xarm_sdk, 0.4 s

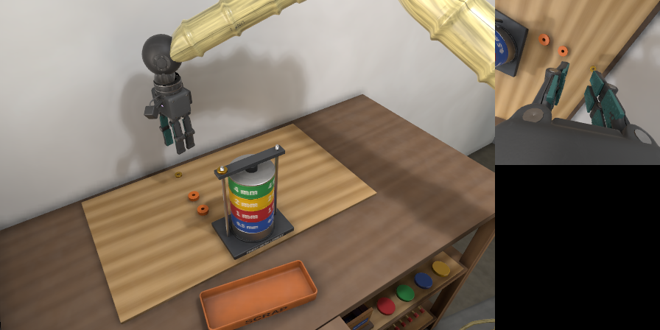R 881 -368 177, -1 0 -100, 82 -57 -1, 40. Base. Camera 552 348 748, 16 -74 -65, -98 -18 -3
arm.set_servo_cartesian([881.4, -368.0, 176.7, -179.5, 0.1, 55.0])
arm.set_gripper_position(303)
base.move(0.0, 0.0, 0.0)

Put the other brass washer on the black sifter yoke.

arm.set_servo_cartesian([918.7, -406.0, 107.2, -180.2, -0.3, 43.0])
